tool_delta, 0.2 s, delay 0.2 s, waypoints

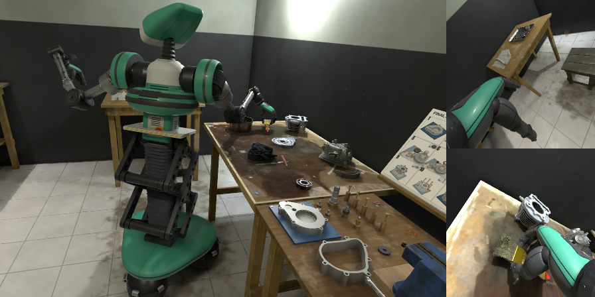R 324 533 1736, 5 100 0, 99 -5 -12, 37, tips 15 19 125, 21 71 125, 4 71 125, -12 65 122, -28 67 109. L -846 354 1665, 0 100 0, -27 0 -96, 96, tips 15 12 123, 21 -106 124, 4 -106 125, -13 -107 122, -28 -104 102. Base. Camera 581, 2 39 92, 100 -6 0

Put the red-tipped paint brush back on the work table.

R503495524501501500486t503540486i499477492m501486495r501496499l500500500 L500500500500500500500 B500500500
